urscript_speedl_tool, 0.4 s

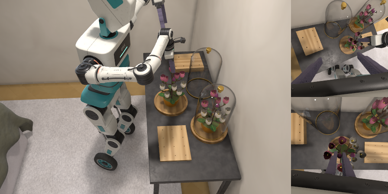R 153 1049 1137, 21 98 -2, -8 0 -100, 16. L 103 892 1386, 21 90 -37, -16 -34 -93, 128. Base. Camera 1336, -1 75 66, 100 1 0

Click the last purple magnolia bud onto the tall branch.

speedl(in_tool([-0.001, 0.000, -0.006, 0.00, 0.00, 0.00]), a=5) # right
rq_move(192) # right
speedl(in_tool([0.000, 0.000, 0.000, 0.00, 0.00, 0.00]), a=5) # left
rq_move(0) # left
set_base([0.000, 0.000, 0.000])
